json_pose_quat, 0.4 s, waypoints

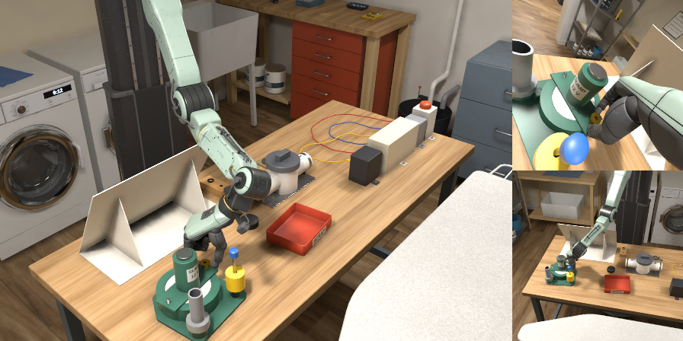R 606 -134 925, 1 0 -100, -60 -80 -1, 15, tips 21 32 149, 21 80 151, 8 54 84, -14 50 74. Base. Camera 1539 -531 1819, -73 43 -53, 51 86 -1
{"arm": {"position": [0.606, -0.134, 0.925], "rotation": [0.002, -0.949, 0.316, -0.003], "gripper": 0.015, "thumb": [0.021, 0.032, 0.149], "index": [0.021, 0.080, 0.151], "middle": [0.008, 0.054, 0.084], "ring": [-0.014, 0.050, 0.074]}, "base": [0.000, 0.000, 0.000]}

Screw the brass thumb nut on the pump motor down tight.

{"arm": {"rotation": [0.002, -0.949, 0.316, -0.002], "gripper": 0.003, "thumb": [0.001, 0.042, 0.149], "index": [0.039, 0.070, 0.151], "middle": [0.008, 0.054, 0.083], "ring": [-0.014, 0.050, 0.075]}}
